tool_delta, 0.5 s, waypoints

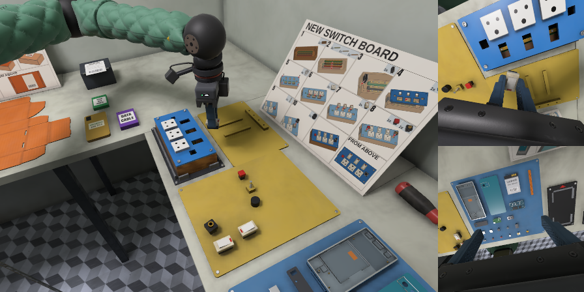R 251 256 38, 0 100 0, 42 0 -91, 110. L -38 386 530, 1 100 0, 13 0 99, 21. Base. Camera 489, -4 67 74, 100 6 0

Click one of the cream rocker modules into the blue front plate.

R500499500500500500500 L596561512499500438479 B500500500
